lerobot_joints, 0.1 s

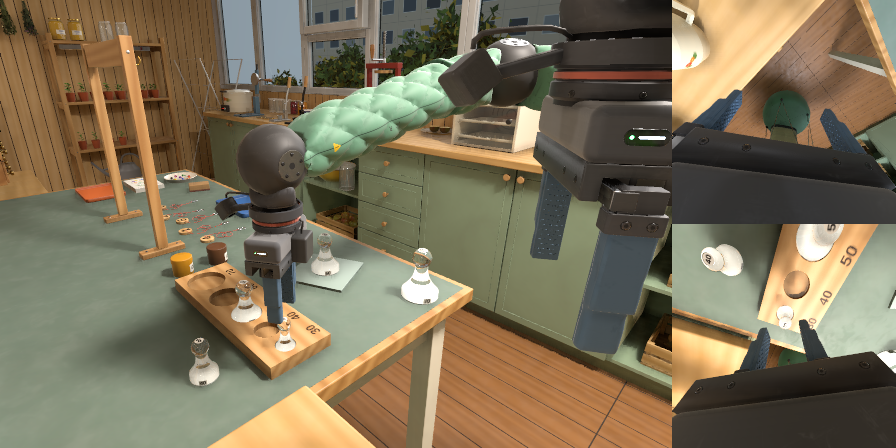R joints 101 19 -108 77 -77 78 -125, 910 -7 94, 0 0 -100, 0 -100 0, 42. L joints 103 50 -85 122 105 -98 74, 619 171 268, 0 0 -100, 0 -100 0, 110. Torso joints 545. Camera 717 445 406, 22 -90 -36, -97 -24 -1
{"right_j1.pos": 101.1, "right_j2.pos": 19.3, "right_j3.pos": -108.3, "right_j4.pos": 77.1, "right_j5.pos": -76.9, "right_j6.pos": 77.9, "right_j7.pos": -125.2, "right_grip.pos": 38, "left_j1.pos": 103.2, "left_j2.pos": 49.9, "left_j3.pos": -84.9, "left_j4.pos": 122.5, "left_j5.pos": 104.9, "left_j6.pos": -98.0, "left_j7.pos": 73.8, "left_grip.pos": 100, "t1.pos": 544.6}

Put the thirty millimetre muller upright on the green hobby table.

{"right_j1.pos": 100.7, "right_j2.pos": 19.5, "right_j3.pos": -108.3, "right_j4.pos": 77.2, "right_j5.pos": -77.0, "right_j6.pos": 77.7, "right_j7.pos": -125.2, "right_grip.pos": 38, "left_j1.pos": 103.2, "left_j2.pos": 49.9, "left_j3.pos": -84.9, "left_j4.pos": 122.5, "left_j5.pos": 104.9, "left_j6.pos": -98.0, "left_j7.pos": 73.9, "left_grip.pos": 100, "t1.pos": 544.7}
